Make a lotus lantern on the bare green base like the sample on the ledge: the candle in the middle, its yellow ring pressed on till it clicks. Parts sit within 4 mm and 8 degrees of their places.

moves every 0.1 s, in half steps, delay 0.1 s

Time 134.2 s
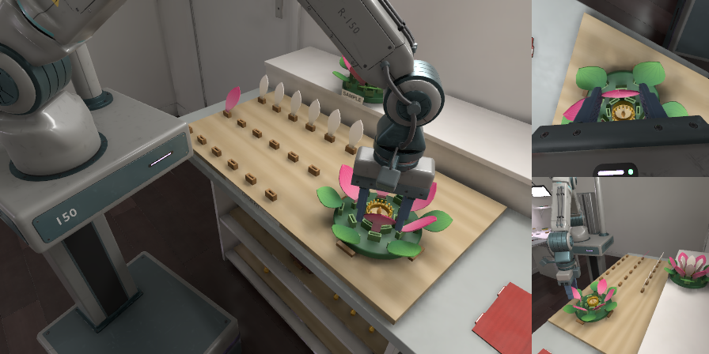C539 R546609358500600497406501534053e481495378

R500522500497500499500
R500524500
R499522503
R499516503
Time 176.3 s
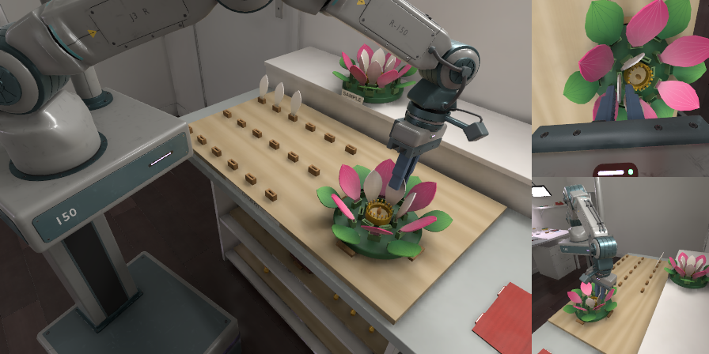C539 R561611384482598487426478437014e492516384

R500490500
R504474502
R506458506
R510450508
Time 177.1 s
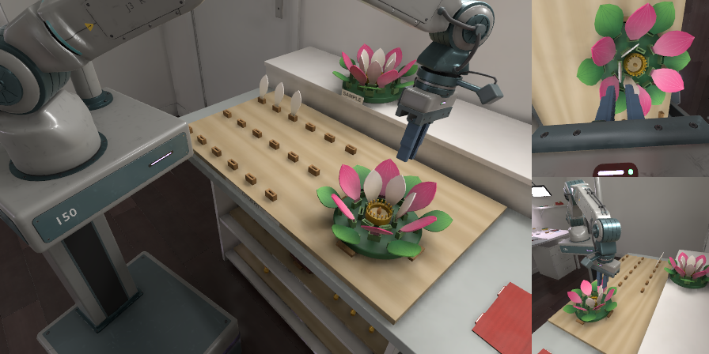C539 R562593390483598487426478437017e489509387

R466480594
R460492600
R458498601
R456502600
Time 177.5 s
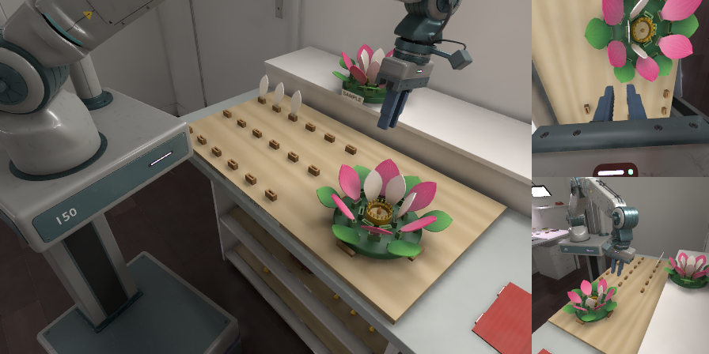C539 R555590410482598487426478437018e485503397

R457504602
R457504602499500498500e485490543
R458502601
R458500601
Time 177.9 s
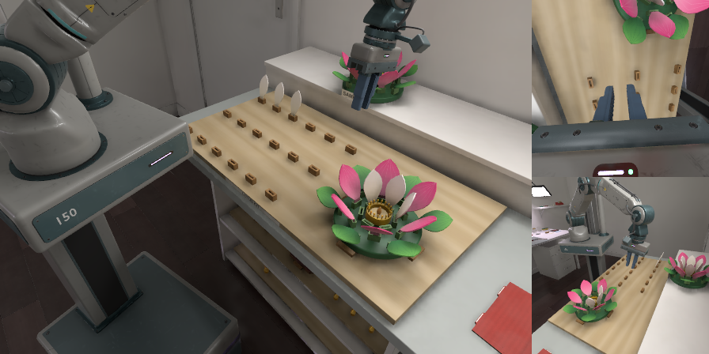C539 R546591431483598486426478437018e481501406

R457502602
R458504604
R457504602
R457502602
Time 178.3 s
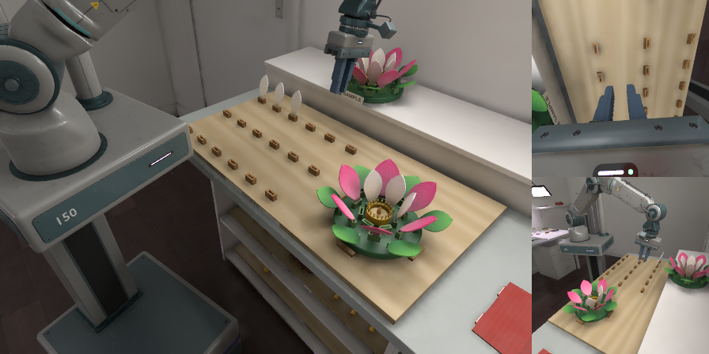C539 R537592453483598486426478437018e478501417

R457502602
R457502602
R457504602499500498500
R457506602
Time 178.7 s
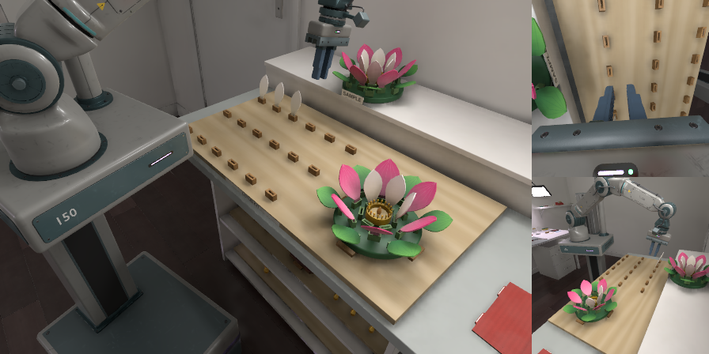C539 R529592471483597486426478437018e476504425

R457524588
R462550563
R470564534
R480560513
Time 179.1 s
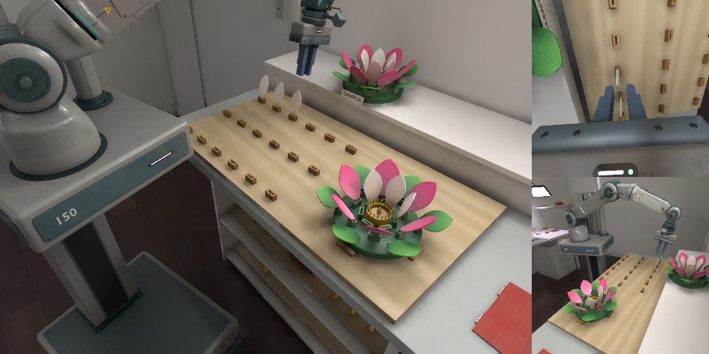C539 R521599487483597485426478437018e473511436

R490540499
R495518496
R499504498
hold
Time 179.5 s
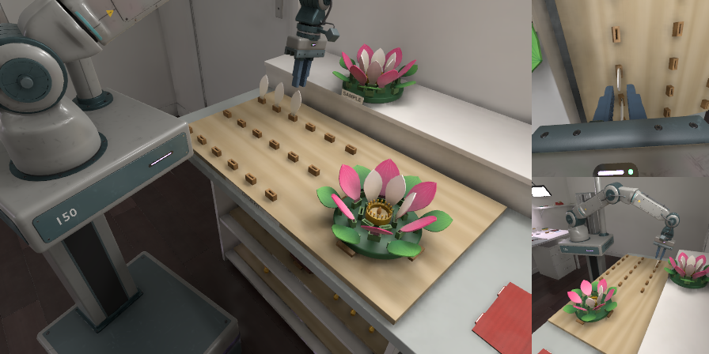C539 R519606488483597485426478437018e473514438

hold
R498512497
R495526496501500502500
R494534494
R495532496
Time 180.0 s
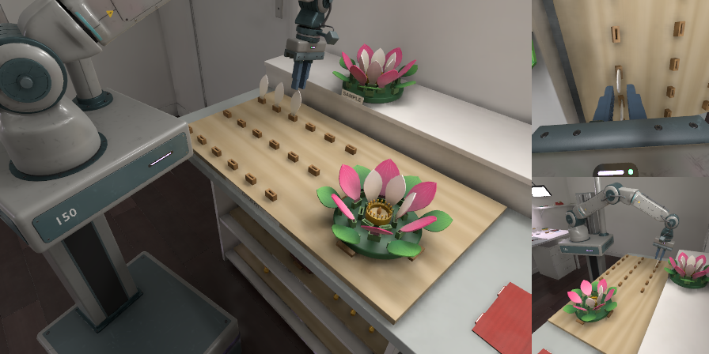C539 R518608488483597486426478437018e473515438

R494526494
R495520496
hold
hold
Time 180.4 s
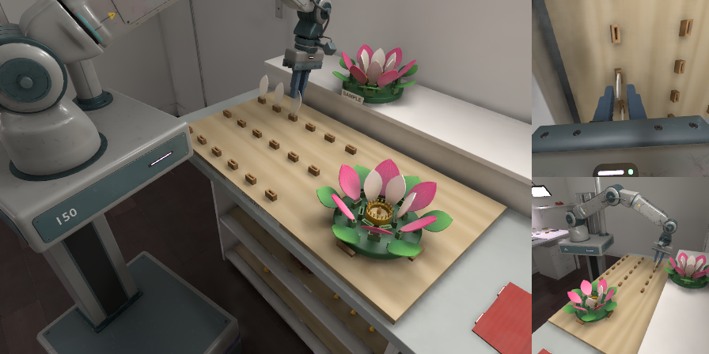C539 R517614487482597486426477437018e474516438

R500500500
R500500500500502500482
hold
hold
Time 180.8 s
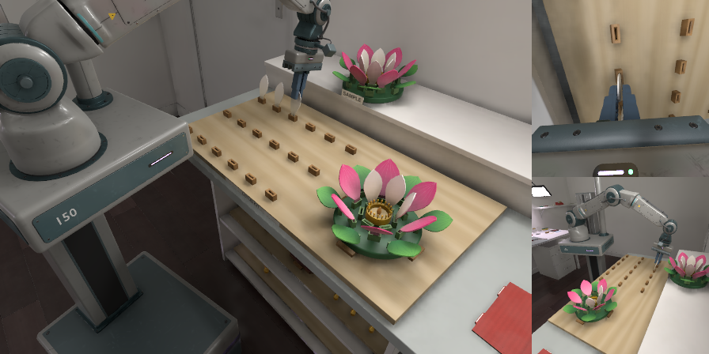C539 R517615487482597486425477438001e474517438

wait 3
R500482500
R499462498500498500500
R501438494502490499500
R504428483500480500500
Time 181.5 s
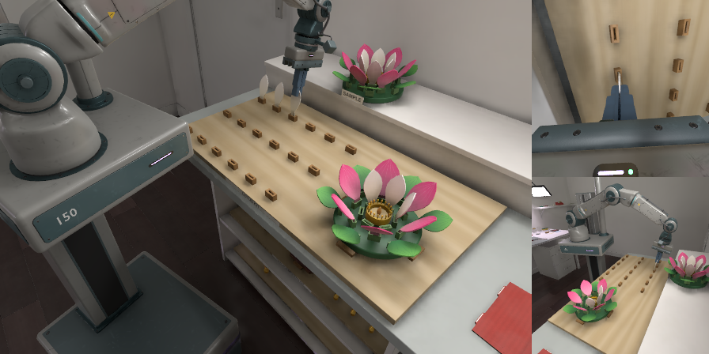C539 R517611487482597486425477437001e473515438

R509426458500466500500
R515434431498454501500
R523454407499446503500e502440437
R526474393499446503500e505446430
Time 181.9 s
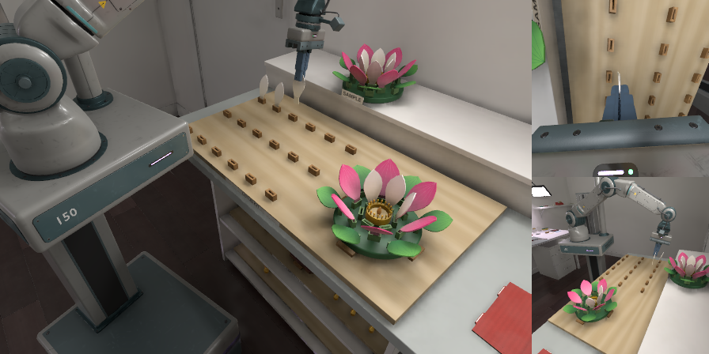C539 R519597479487598483441478422001e471503432

R527486387498446501500e502450430
R525486388498446501500
R525486388498446501500
R525486388500446500500
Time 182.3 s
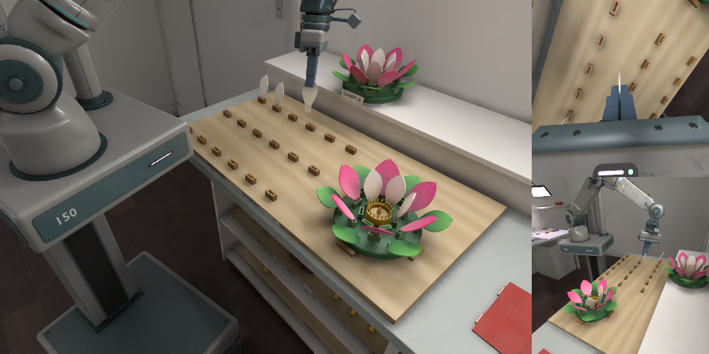C539 R524593457494597478476478406001e471492417

R525486388500446500500
R525486388498446501500
R526488390498444501500
R526488393501444502500
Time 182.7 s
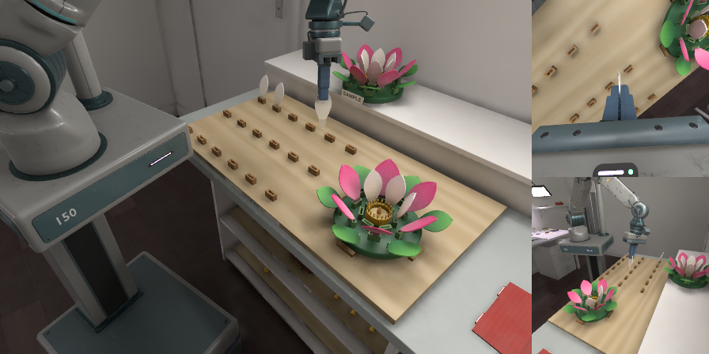C539 R530590434503597478513477403001e469484403

R525486391501446502500
R525486391500446500500
R525488391498446501500
R525488391498446501500
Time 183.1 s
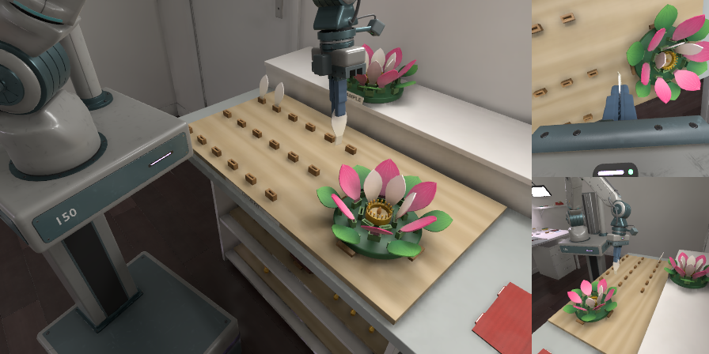C539 R535587411511597481549478416001e466478388

R526490393500448500500
R523500399500448500500
R518530417500448500500
R515560438500452500500
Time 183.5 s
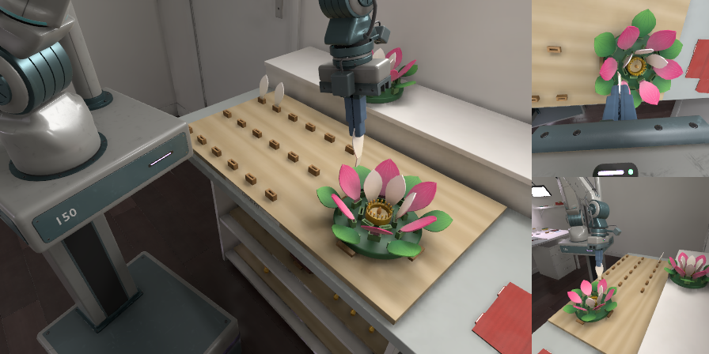C539 R541586387519597487580477444001e463478370

R509576466501460502500
R505572485500472500500
R501554497500486500500
R498532501
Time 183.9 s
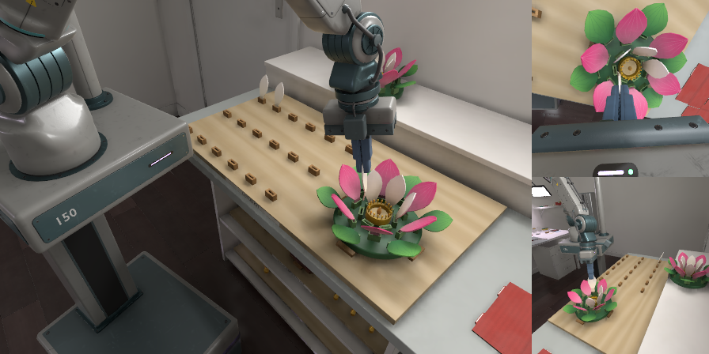C539 R543601380521597492591477466001e469485364

R500514500
hold
hold
hold
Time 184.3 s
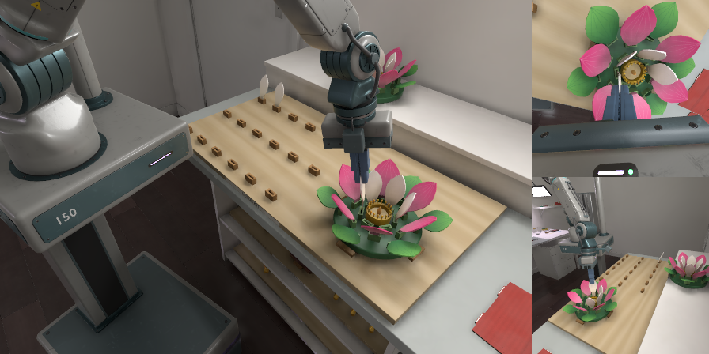C539 R543604381521597492591477466001e470485364

R500504500500498500500
R500510500
R499516498
R499520498
R498524501
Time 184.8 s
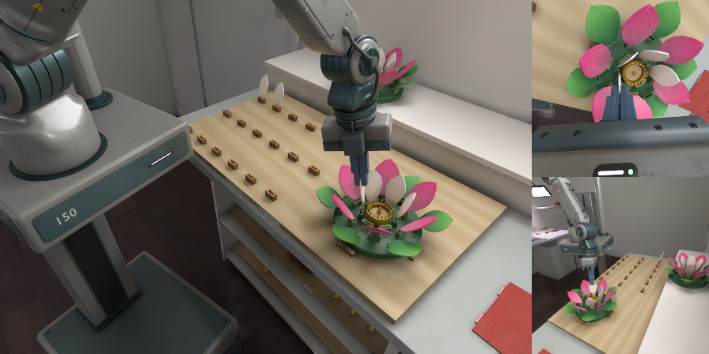C539 R543606380521597492592477467001e472487364

R499524503
R500516500
hold
hold
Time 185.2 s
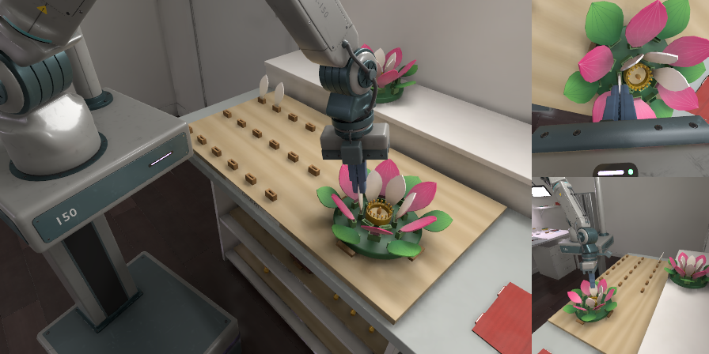C539 R542610381521597492592477467001e473488365

hold
R500500500500498500513
hold
hold
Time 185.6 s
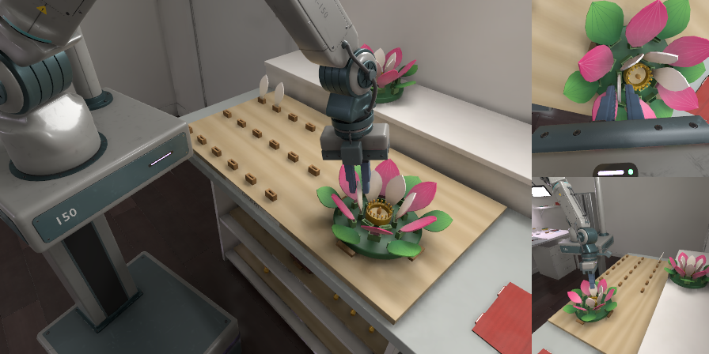C539 R542610380521597493592477468014e473488365

hold
R498496501
R497482502
R492466503
R489454502500502500500
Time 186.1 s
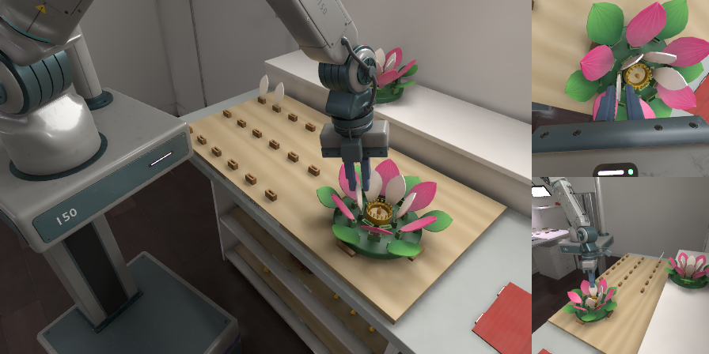C539 R542608381522597493592477468014e472488365

R487448506500504500500
R483434518500518500500e463462510
R477426534500532500504
R474442562500542500500
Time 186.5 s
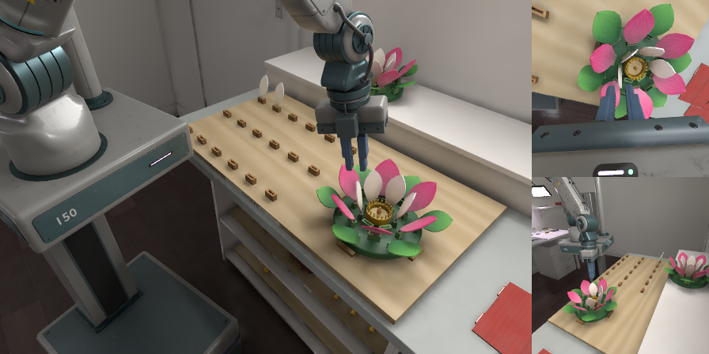C539 R539596383521597491589477460014e466481366

R472468590500546500500
R474488603500548500500
R476498606499550498500
R476502606499550498500
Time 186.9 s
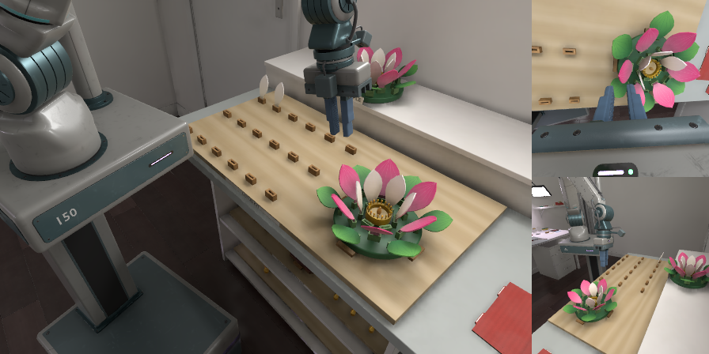C539 R533589401517597485571477434018e463476379

R475502609500550500500
R475502609500550500500
R474502610500550500500
R474504610500550500500
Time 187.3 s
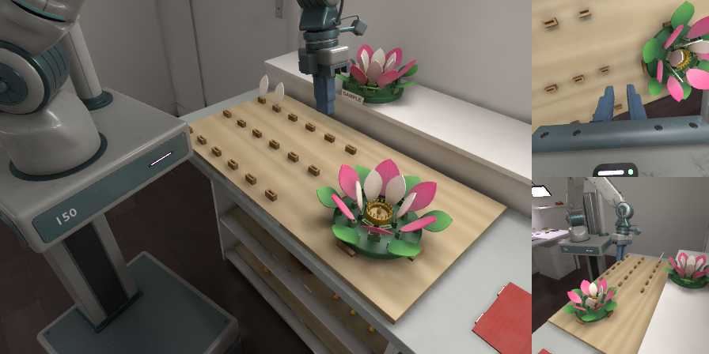C539 R527590427509597479539477411018e465479398

R475504609500550500500
R474502607499550498500
R474502607499550498500
R474502610502550499500
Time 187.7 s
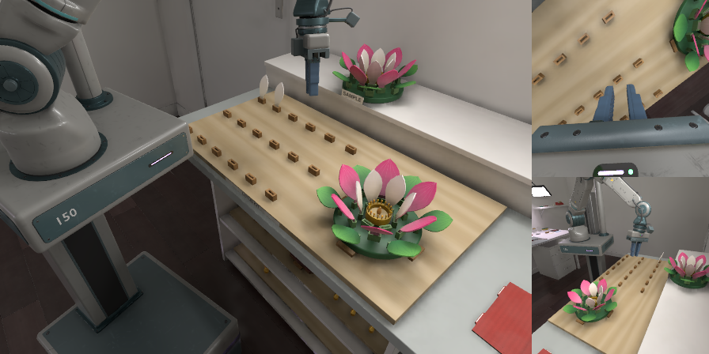C539 R523591446502597477510476403018e467484409

R474504610502550499500
R474504610502548499500
R473504613500548500500
R475502612499550498500
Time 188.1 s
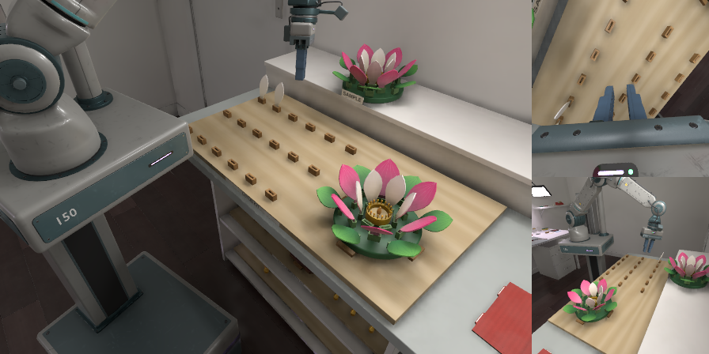C539 R517591469494597478475477406018e468492423

R474504610501550497500
R474506610502550499500
R473512606502548499500
R474536584502544499500
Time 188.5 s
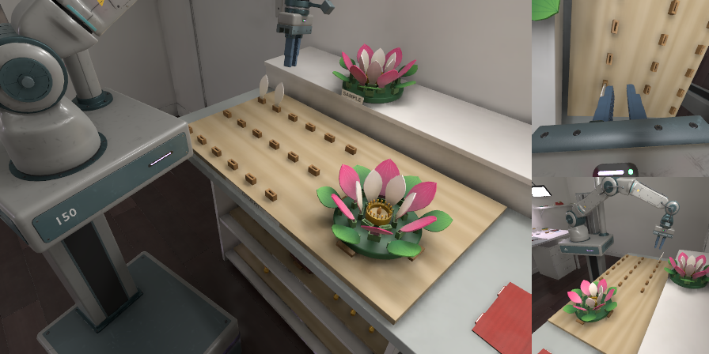C539 R512592492486597481444477421018e467504438

R473558558502540499500
R481564526502528499500
R487554506
R493532497500504500500
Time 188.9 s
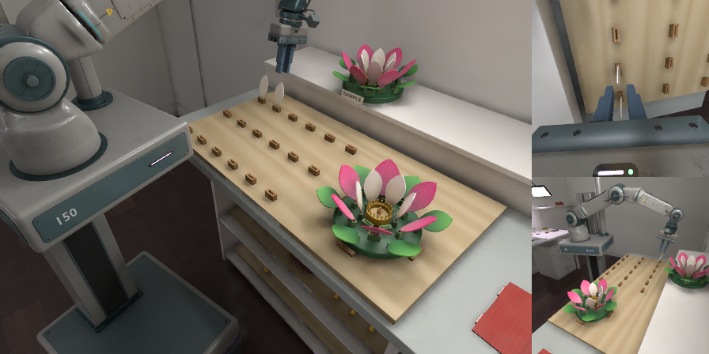C539 R507604503482597485426477437018e467516446

hold
hold
hold
hold
hold
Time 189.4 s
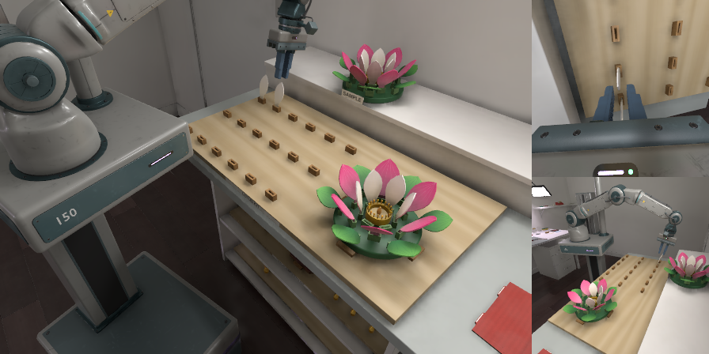C539 R507606502482597485426477437018e467516446

R499512498502500499500
R495526496
R494534494502500499500
R494534494
R495526496
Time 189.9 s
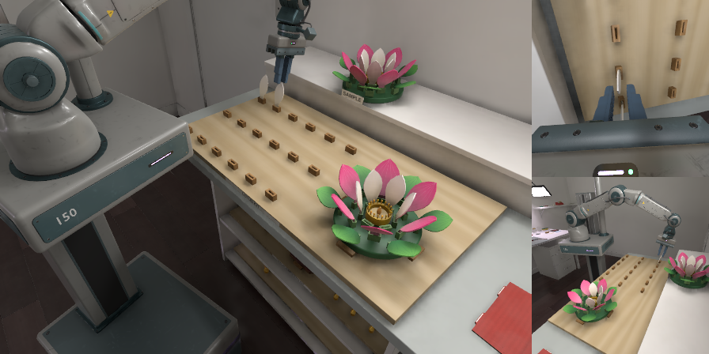C539 R506610502483597486425478437018e467517446

R495518496
R497508499
R499504498
hold
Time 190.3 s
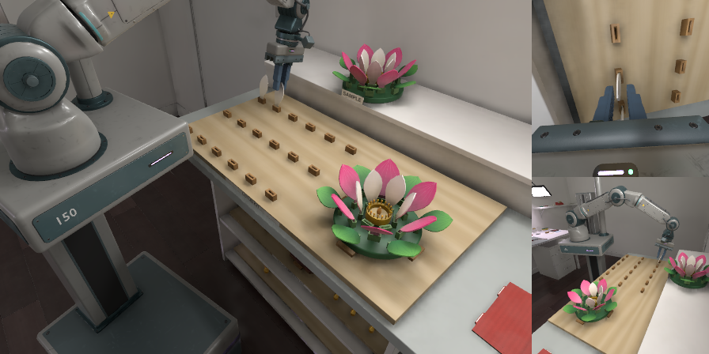C539 R505614501483598486425478437018e468518447

R500498500503500501482
R500498500
R500498500500500500500
R500500500
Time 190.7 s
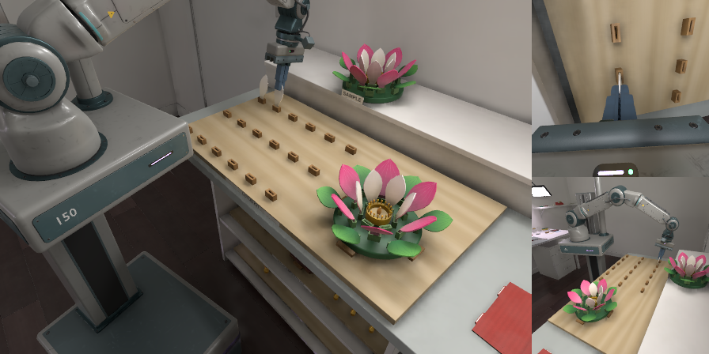C539 R505614501483598487425478437001e468517446

hold
hold
R500482500
R501460497e501478487
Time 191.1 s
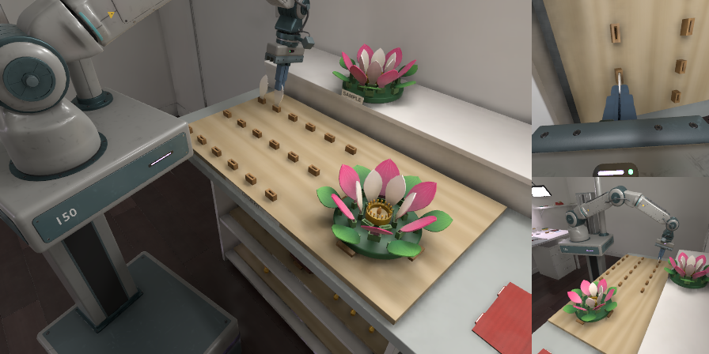C539 R505614501483598486425478437001e468518446

R501438494500506500500
R505428485500514500500
R512426464500524500500
R522434438500534500500
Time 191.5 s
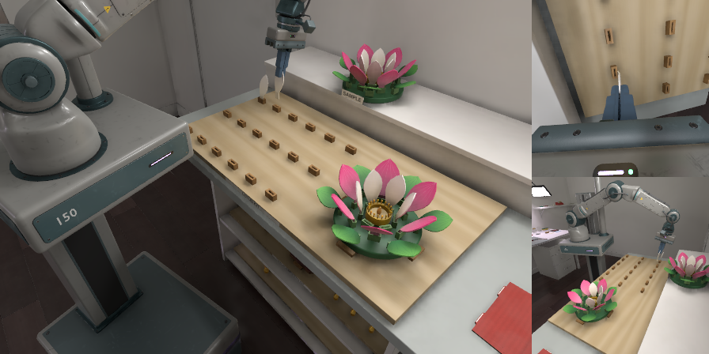C539 R506602499482598488422478442001e467511443

R530454414500540500500
R533474404500540500500
R534484399500538500500
R534486399500540500500
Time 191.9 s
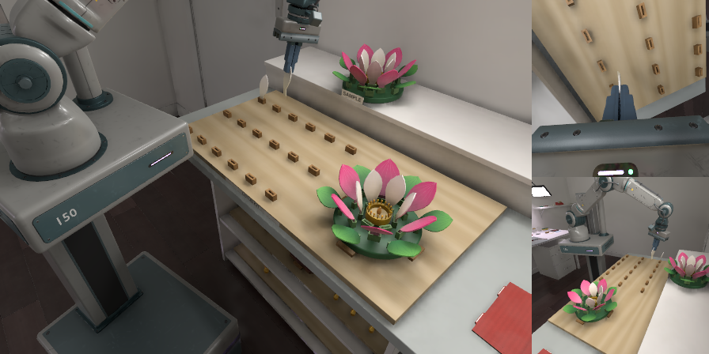C539 R513593479479598494408478468001e468496429

R534486399500540500500
R534486399500540500500
R534486399500538500500
R535486401498538501500
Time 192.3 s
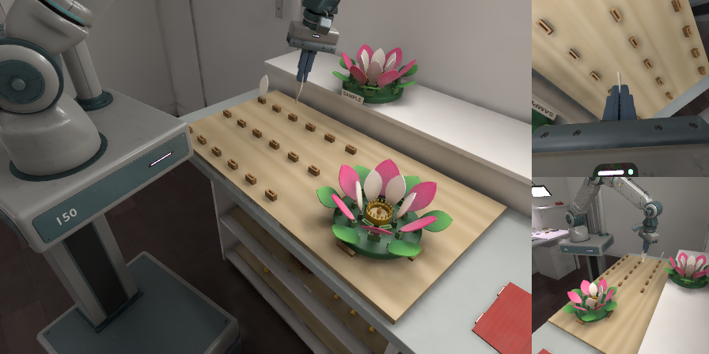C539 R519590461478598499403478493001e469491420

R535486401498540501500
R535486401500540500500
R534486399500540500500
R534484399500538500500
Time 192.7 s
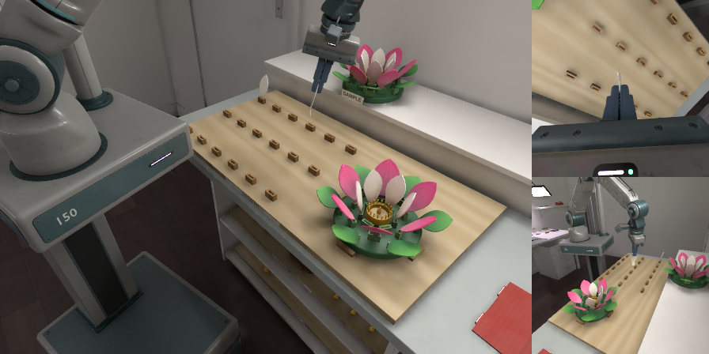C539 R528587438479598506405478524001e469485407

R535486401500538500500
R537486399500540500500
R537486399500540500500
R537486399498540501500
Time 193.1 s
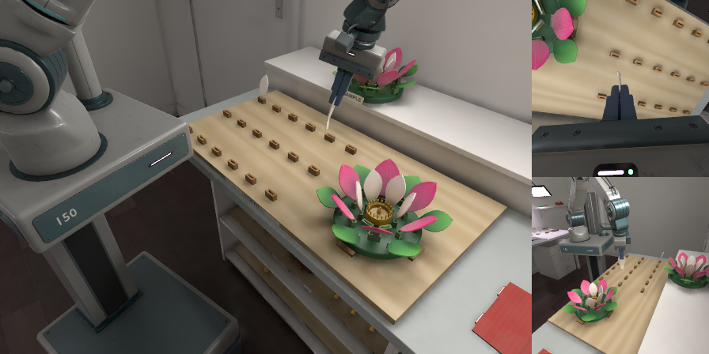C539 R535584417481597512416478549001e471484397

R535486401497538499500
R535486401499538498500
R535486401500540500500
R537486399500540500500
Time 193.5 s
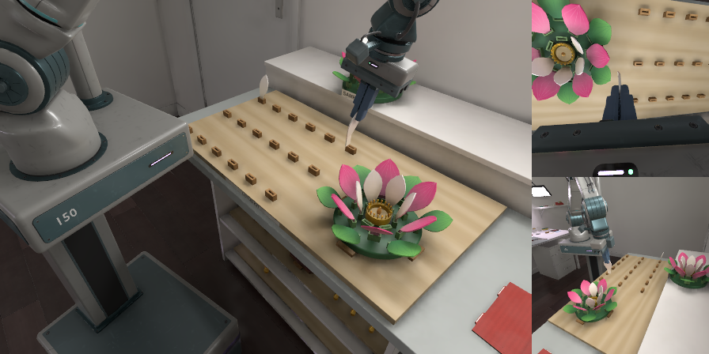C539 R542582399484598515430478568001e472485391

R539488398500540500500
R537490402500538500500
R534504406499538498500e519524452
R530524418499536498500
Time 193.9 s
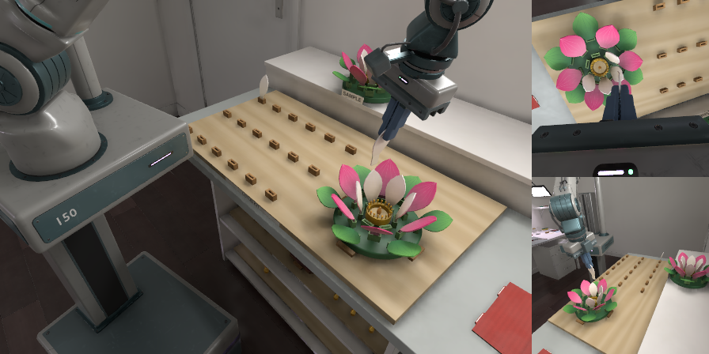C539 R550580378489597520452478585001e476488382

R523556437500536500500
R515584461500536500500
R509592480500530500500
R503582491499522498500
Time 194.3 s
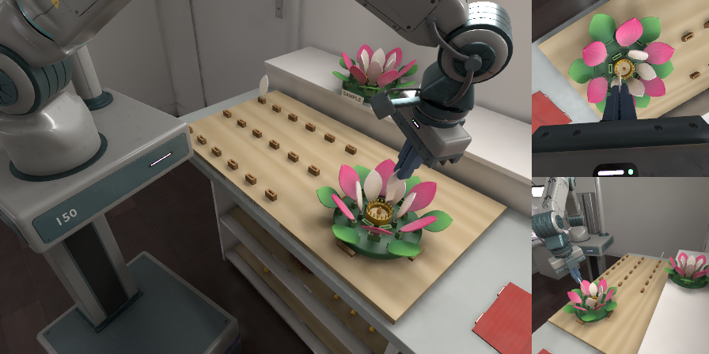C539 R554595367494597522477477595001e482498375

R499558496
R500536500
R500516500500500500500
hold
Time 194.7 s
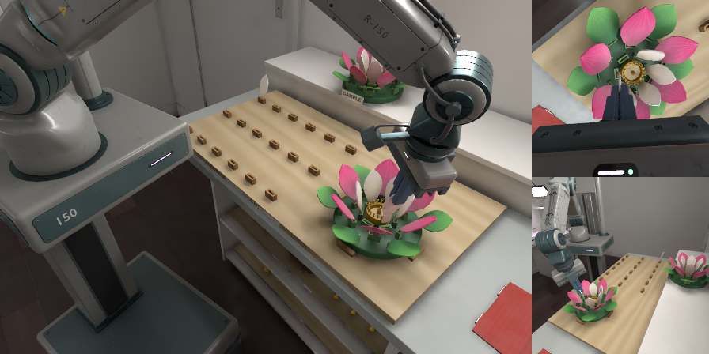C539 R554604366496597522482478596001e484502374

hold
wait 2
R503504501501502497500
R503506501
R502508499501500497500
